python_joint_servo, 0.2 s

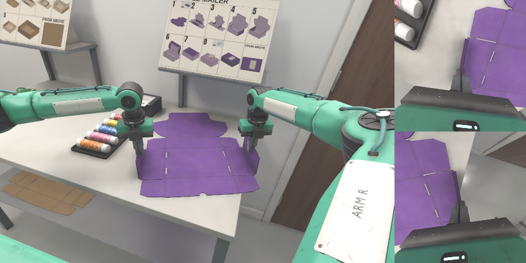R joints 106 26 -121 65 110 -76 9, 752 -251 60, 2 -5 -100, 40 -92 6, 2. L joints 84 35 -80 102 86 -95 89, 584 128 61, 2 -3 -100, 40 -92 4, 2. Torso joints 480. Base. Camera 108 -194 521, 81 20 -55, 28 -96 7
right.servo_j([1.854, 0.462, -2.106, 1.131, 1.923, -1.331, 0.152])
right.gripper.move(0.002)
left.servo_j([1.460, 0.607, -1.394, 1.772, 1.496, -1.661, 1.562])
left.gripper.move(0.002)
torso.move(0.480)
base.move(0.000, 0.000, 0.000)

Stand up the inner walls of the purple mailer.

right.servo_j([1.860, 0.469, -2.107, 1.154, 1.920, -1.329, 0.175])
right.gripper.move(0.000)
left.servo_j([1.460, 0.611, -1.394, 1.774, 1.497, -1.660, 1.551])
left.gripper.move(0.000)
base.move(0.000, 0.000, 0.001)
